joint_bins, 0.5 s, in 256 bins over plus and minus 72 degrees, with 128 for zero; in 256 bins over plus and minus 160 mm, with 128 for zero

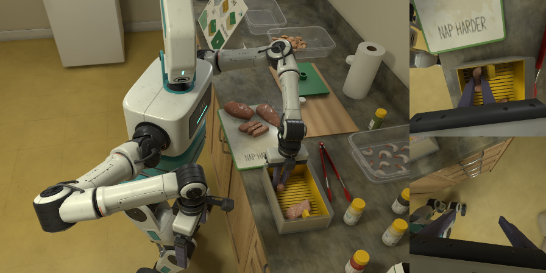R joints 33 111 -9 126 -60 99 -149, 269 -395 159, 0 0 -100, 0 -100 0, 128. L joints 111 6 -111 85 -66 75 11, 447 -17 33, -1 1 -100, 88 48 0, 18. Torso joints 344. Base. Camera 451 -846 1048, -23 66 -71, 94 34 2

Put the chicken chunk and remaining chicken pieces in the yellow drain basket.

128 128 128 128 128 128 128 255 128 128 128 128 128 128 128 79 128 128 128 128
